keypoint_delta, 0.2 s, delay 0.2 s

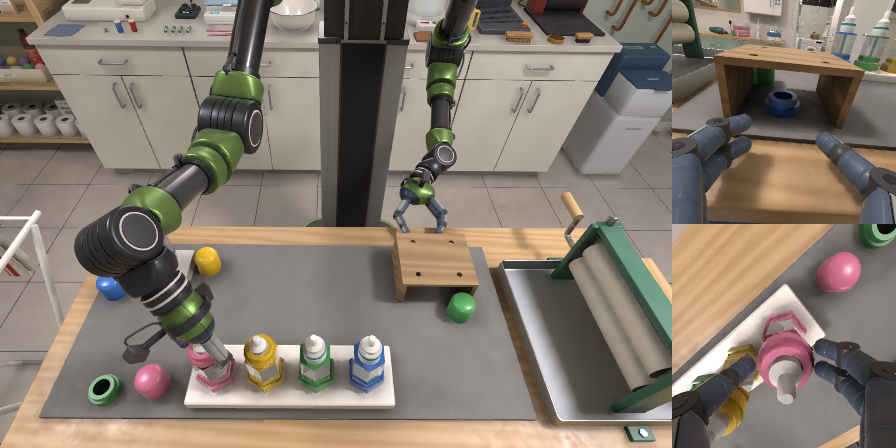R -202 589 250, -1 100 1, -82 -2 57, 54, tips 0 -35 145, 12 36 146, -12 36 147. L 224 705 601, 0 21 -98, -100 0 0, 59, tips 0 39 145, 12 -38 147, -12 -38 147. Base. Camera 734, 1 75 66, 100 -2 0

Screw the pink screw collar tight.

R500498501507500552499502445t500503500i500495500m500495500 L500500500496500500505500500t500500500i500500500m500500500 B500500500
